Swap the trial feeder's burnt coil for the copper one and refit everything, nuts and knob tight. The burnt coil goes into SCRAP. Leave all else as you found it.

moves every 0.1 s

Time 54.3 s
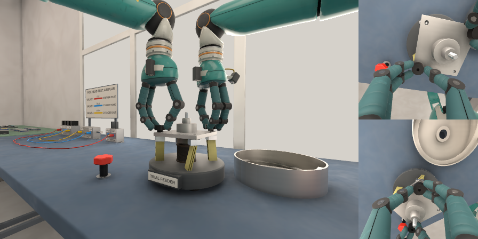C501 R519503348500600500546500411019t500482645i512519647m488517646e572453296 L488501341500600500587500451020t500520646i512483647m488483647e425440302

Lt500495498i500502499m500502499
Ri500501500 L500501500500500500500t500491496i500507497m500506497
Lt500488495i500509497m500508497
R500500500 Lt500493497i500505498m500505498
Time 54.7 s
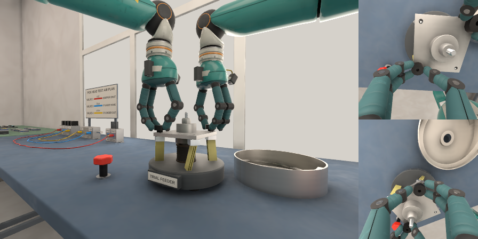C501 R519503349500600501551500414023t500480645i512521647m488519646e572453296 L488502341500600500585500447017t500518645i512483646m488484646e425440302

Lt500493498i500506499
hold
L500500501
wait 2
R500499500500524500500 L500501501500476500500
R501498500500549500500 L500501501500452500500e504491497
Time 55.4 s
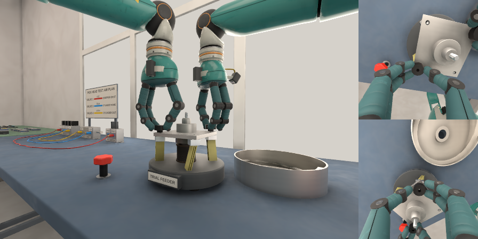C501 R519503349500600501529501404023t500480645i512521647m488519646e572453296 L488502341500600500595500468017t500519645i512484646m488484646e425440302

R501498500500558500500e499494499 L500501502500442500500t500491497i500505498
R501500500500559500500 L500501502500441500500t500490496i500506498m500506498
R501499501500559500500 L500501502499441500500t500488496i500507498m500507498
R501501501499559500500t500499500m500501500e499495499 L499501502499441500500i500507497m500508497e504490496
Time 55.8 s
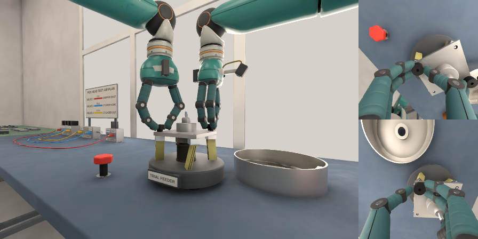C501 R520502349501600500446500416024t500480645i512521647m488520646e572451296 L489502342500600499586500551017t500518645i512484646m488484646e427436301

R500500500500559500500 L499501502500441500500i500508497
R500499500500560500500 L498501502500440500500
R500501499500559501500e502496499 L498501501500440500500
R500501499500559501500t500503501i500496500m500497500 L498501501500441500500t500492497i500506498m500507498
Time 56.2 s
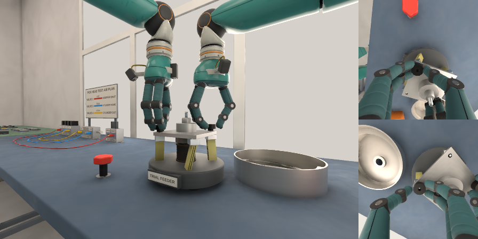C501 R520503348500600499401500488025t500479645i512521647m488520646e572449296 L488502342500600500515500599017t500518645i512484646m488484646e429431299

R500501499500559500500i500495500m500496500e501493498 L498501501500441500500t500497499i500502499m500502499e506488494
R499502500500555500500t500504500i500495500 L498501501500445500500t500501500i500499500m500499500
R500501500500533500500t500504500i500501500m500496500 L498500500500467500500t500502500i500498500m500498500
R501501501500506500500t500503499i500498499m500499500 L499500500500494500500t500503500i500498500m500499500
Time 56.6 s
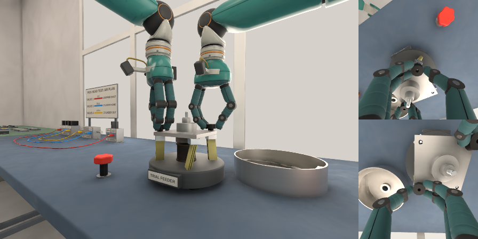C501 R520503348500600499412500547019t500482646i512519647m488517646e572447295 L488501342500600500456500590020t500519645i512483646m488481646e431427297

R501501501500476500500t500507498i500495498m500497499 L500499501500524500500i500498500
R500501501500454500500t500508496i500491497m500495498e498503502 L501499501500546500500
R500500501500444500500 L501499500500556500500
R500500501500442500500t500508497i500490497m500495498 L501499500500558500500e497508504
